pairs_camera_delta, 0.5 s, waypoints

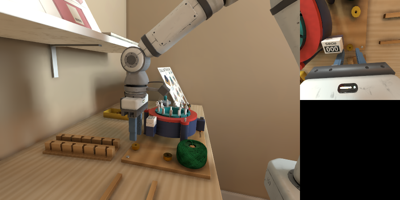R -45 105 500, -2 98 22, -25 20 -95, 35. Base. Camera 1060, 3 -98 -22

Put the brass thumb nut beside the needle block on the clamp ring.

position x=+0 y=+37 z=+9 rotation rx=+0.0 ry=+0.1 rz=+0.2
